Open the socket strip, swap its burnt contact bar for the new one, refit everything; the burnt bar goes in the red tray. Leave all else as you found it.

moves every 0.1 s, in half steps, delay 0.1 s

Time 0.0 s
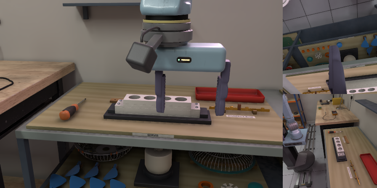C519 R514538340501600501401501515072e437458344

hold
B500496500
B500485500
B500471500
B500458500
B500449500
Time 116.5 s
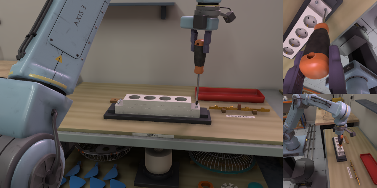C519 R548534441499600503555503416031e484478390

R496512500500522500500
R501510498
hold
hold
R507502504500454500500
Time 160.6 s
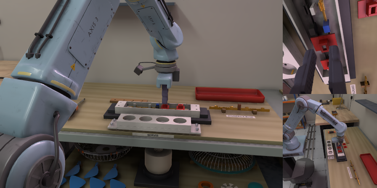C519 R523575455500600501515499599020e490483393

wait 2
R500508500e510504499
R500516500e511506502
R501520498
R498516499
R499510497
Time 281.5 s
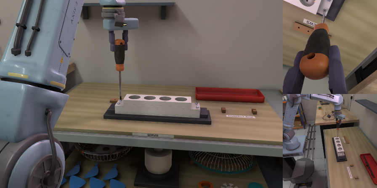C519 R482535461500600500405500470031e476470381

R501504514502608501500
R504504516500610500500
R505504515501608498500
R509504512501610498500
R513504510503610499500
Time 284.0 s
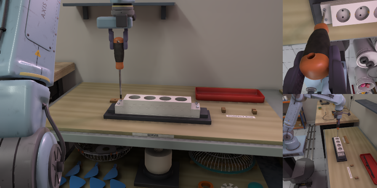C519 R490534461500600500599500516031e461472386

R498500515499394502500
R495500513500392500500
R491500511500394500500
R488500509500392500500
R489502507500392500500
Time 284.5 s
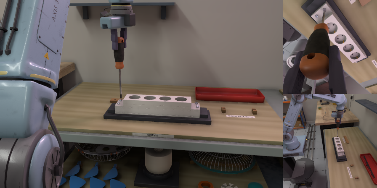C519 R488534465500600500538500593031e466473387

R488500505500390500500
R486498501500388500500
R485500498500388500500
R485500494500390500500
R488500493500392500500
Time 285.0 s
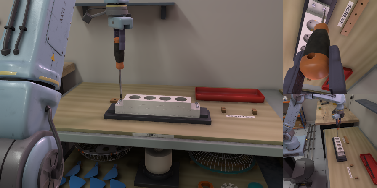C519 R484534465500600501439499579031e470472385

R489500491500392500500
R493500489500390500500e523494485
R494500487500392500500e523494485
R498498487500394500500e520494486
R499498486500396500500
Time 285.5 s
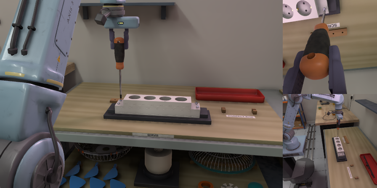C519 R482534462500600501401500489031e475470382

R504500486500396500500
R505500487500396500500
R506500490500398500500
R511500490500396500500
R511500493500398500500
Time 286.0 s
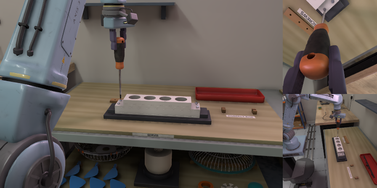C519 R484534458500600501454501411031e480470378

R513500494500398500500
R514500496502398501500
R513500501502398501500
R512500503500398500500
R511498504500398500500
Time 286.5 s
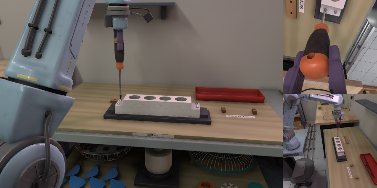C519 R487534458500600501548501412031e487471377

R512500507500400500500
R509506505500432500500
R503512502500474500500
R500510500
hold
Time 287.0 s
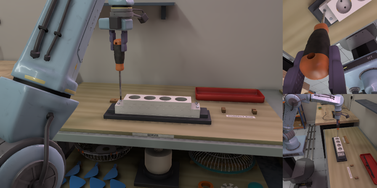C519 R489536459500600501584501446031e490473378

hold
R495502497498542499500
R491502495498584499500
R487504495500598500500e481492496
R487504495500600500500
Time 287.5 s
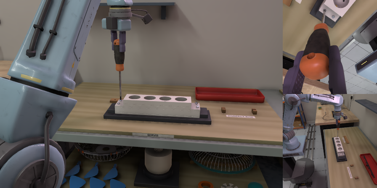C519 R487536458500600501548501413031e487471378

R489504498500574500500
R495502501500536500500
hold
hold
hold
R502502501500496500500
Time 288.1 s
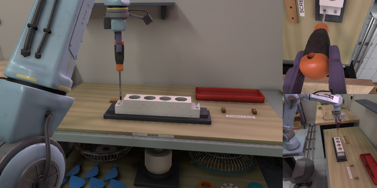C519 R486536458500600501518501402031e485471377

R502496501500488500500
R502480501
R505462499500496500500
R526454495
R553456492500498500500
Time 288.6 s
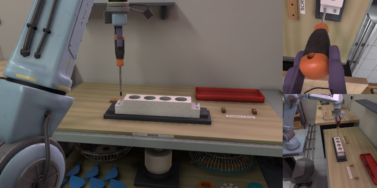C519 R488529457500600501523501403031e485470376

R582472488500496500500
R601488486500492500500
R609498485500492500500
R609500485500492500500
R607500484500492500500
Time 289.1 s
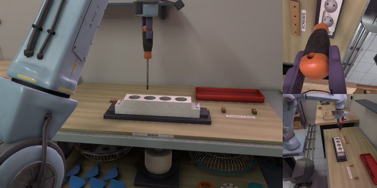C519 R515525454500600501529501404031e494472375

R610500484500492500500
R607502484500494500500
R606504486500494500500
R590516489500494500500
R574526488
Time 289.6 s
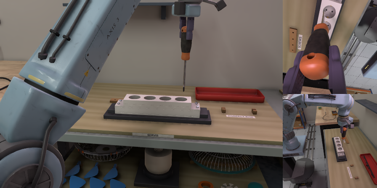C519 R543527450500600501535501406031e507480377

R542534492
R513532498
R499520502
hold
R500500500
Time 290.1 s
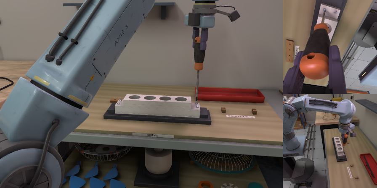C519 R549533449500600501535501406031e510482377

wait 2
R500502500
R500504500501498498500
R500508500
R498510499
R500508500
R500506500
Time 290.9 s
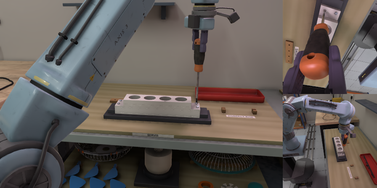C519 R548534449501600501536501407031e510482376

hold
hold
R497506501500542500500
R490506501500584500500e489496503
R486506504500598500500e485494505
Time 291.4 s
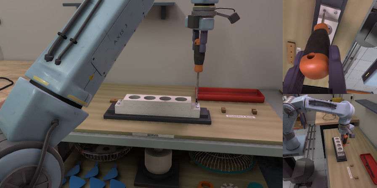C519 R548534449500600501516501401031e509481377

R488506505500602500500e483494509
R489506507500604500500
R489506510500606500500
R490506513500604500500
R494506515500604500500
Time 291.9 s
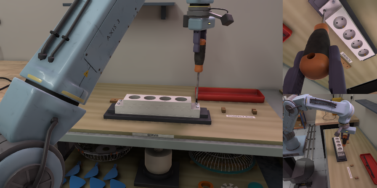C519 R545535450501600501428501431031e504480380

R496506514500604500500
R498506515500604500500
R502506515500606500500
R505506515500608500500
R508506514500608500500
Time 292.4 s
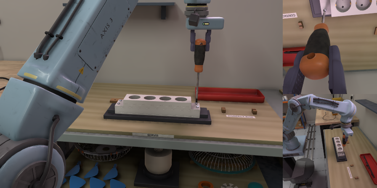C519 R544535454500600501403500523031e500482386

R509504512500608500500
R510504511500612500500
R512504507500614500500
R514504504500614500500
R515504502500614500500
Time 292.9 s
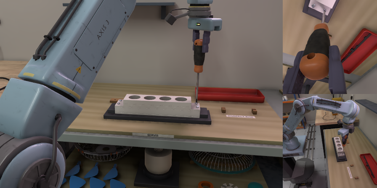C519 R547535456500600501460499592031e498485391

R514504499500612500500
R514504496500612500500
R511504493500614500500
R510504492500612500500
R507504488500612500500e488496505
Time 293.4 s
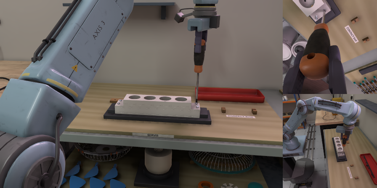C519 R551535455499600501569500572031e495488395

R505504487500610500500
R501504487500608500500
R498504487500610500500
R495504488500608500500
R493504489500610500500
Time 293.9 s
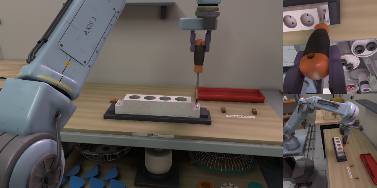C519 R551535451499600502597501477031e490487397

R489504491498612499500
R488504493498612499500
R489500496500596500500
R494494499500552500500
R499488502500498500500
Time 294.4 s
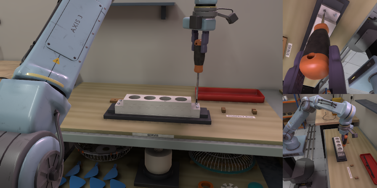C519 R549535449500600501538501408031e483488401

R505490503500440500500
R511496504500402500500
R514498508500388500500
R510498511500388500500
R506500513502392501500
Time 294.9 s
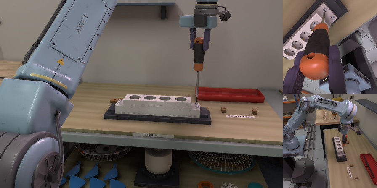C519 R551533450500600501589500455031e490487397

R504500514502394501500
R501500514500394500500
R498500515500394500500
R495500513500392500500
R493500512500392500500
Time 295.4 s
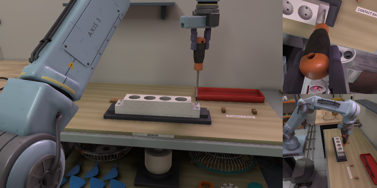C519 R551533454499600501585500553031e496487395

R489500510500392500500
R489500507500390500500
R486498504500388500500
R486500501498388499500
R486500501500388500500
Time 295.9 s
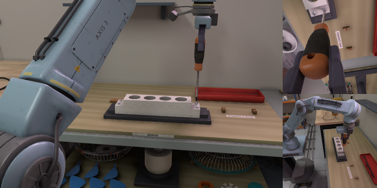C519 R548533456499600501507499600031e498486393

R486500496500390500500
R488500493500390500500
R489498491500390500500
R492500490500392500500
R494500487500394500500
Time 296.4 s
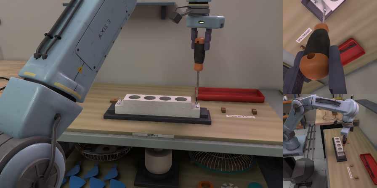C519 R545533455500600500411500546031e500483387

R495498485500394500500
R499498486500394500500
R501500487500396500500
R504500489502398501500
R507500488502398501500
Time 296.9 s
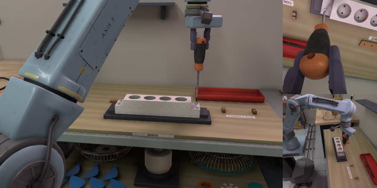C519 R544533451501600500413501450031e503480381

R509500489500398500500
R510500492500400500500
R510500494500402500500e525508485
R514500496500402500500
R514498499502402501500
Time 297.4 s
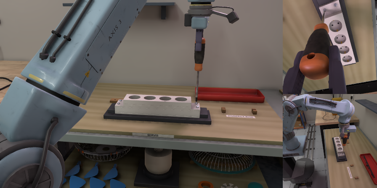C519 R546534449501600501482501402031e507481377

R509502501502420501500
R505510499500462500500
R500512500
R500508500
R500504500500500500500
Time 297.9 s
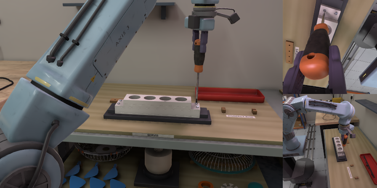C519 R549535449501600501535501406031e511482376

hold
hold
R495504501500542500500
R490504501500584500500
R486504504500598500500
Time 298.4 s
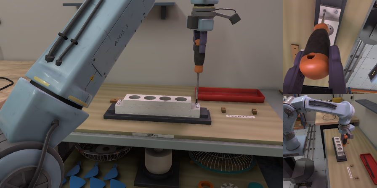C519 R547535449501600501506501400031e509482376

R488504505500600500500
R489504507500602500500
R489504510500602500500
R491504511500602500500
R493504512500606500500
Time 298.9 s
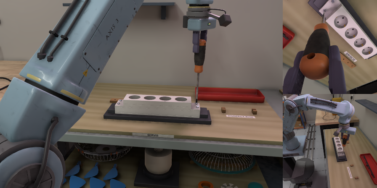C519 R545535450501600501423501436031e504480380

R496504514500606500500
R498504515500604500500
R501504514500608500500
R504504514500610500500
R506504513500610500500
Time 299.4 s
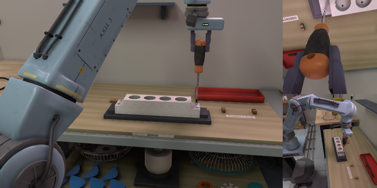C519 R544535454500600501405500530031e500482386

R509504512500610500500e497514521
R512504512500610500500e499514521
R514504508500616500500
R513504505500614500500
R515504502500614500500
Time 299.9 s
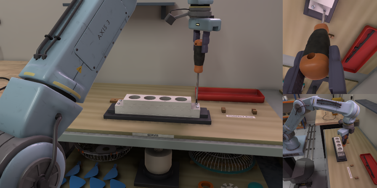C519 R547535456500600500468500595031e499485390

R514504499500614500500
R514504496500616500500
R511504493500616500500
R511504490500616500500
R507504488500612500500
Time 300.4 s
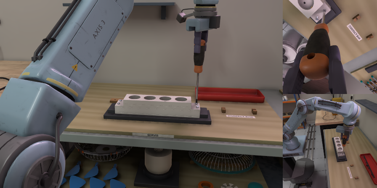C519 R551535454499600501575500566031e496487395

R505504487500612500500
R501504487500608500500
R498504487500610500500
R495504488500612500500
R493504489500614500500
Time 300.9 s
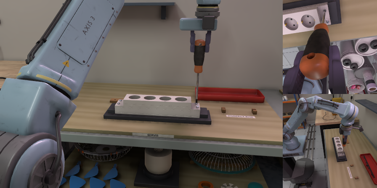C519 R551535451500600502598501481031e491487397

R490504489500616500500
R488504493499616502500
R489502496499602502500
R492494498500558500500
R497488501500506500500
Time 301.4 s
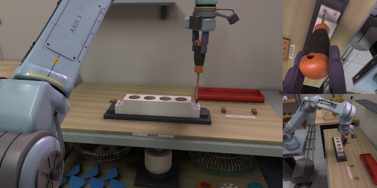C519 R549535449500600501539501408031e483488401

R505488503500446500500
R512496507500406500500
R512498507500392500500
R510500511500388500500
R506500513500390500500
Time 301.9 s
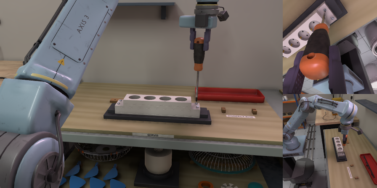C519 R551534451500600501593501462031e489487398

R505500515500392500500
R502498513500394500500
R497500512500392500500
R495500513499394502500
R493500512499392502500
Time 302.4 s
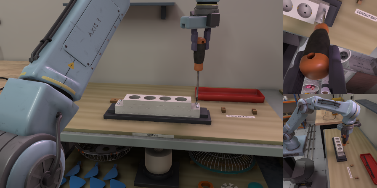C519 R551533454500600501580500560031e495487395

R491500511500392500500
R488500509502388501500
R487500506500388500500
R487500502500388500500
R484498500500388500500
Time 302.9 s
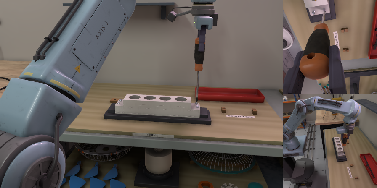C519 R548534456500600500488500599031e498486392

R486500496500388500500
R485500494500388500500
R489500491500390500500
R492498490500392500500
R494500487500394500500
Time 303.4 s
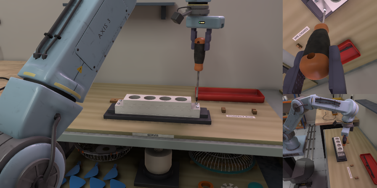C519 R545534455500600500408500539031e500483387

R495498485500394500500
R499498486500394500500
R501502487500394500500e520494475
R504500489502398501500
R507498488502398501500
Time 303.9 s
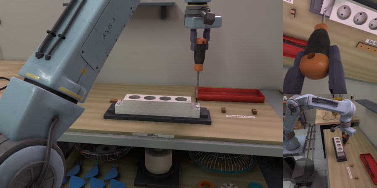C519 R544534451500600500417501444031e504481380

R508500491500398500500
R510500492500400500500
R511500493500402500500
R512500495500402500500
R513500498500402500500
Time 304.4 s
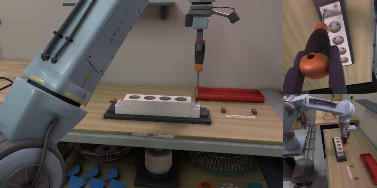C519 R547534449501600501489501401031e507481377

R512502500502418501500
R507508500502454501500
R503512499
R499508502
hold
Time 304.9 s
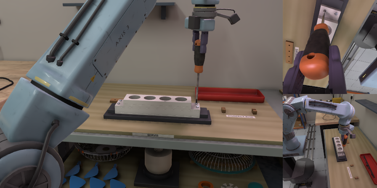C519 R549535449500600501536501407031e511482376

hold
R495504501500542500500
R488504500500584500500
R486504504500600500500
R487504506500602500500
R488504509500604500500
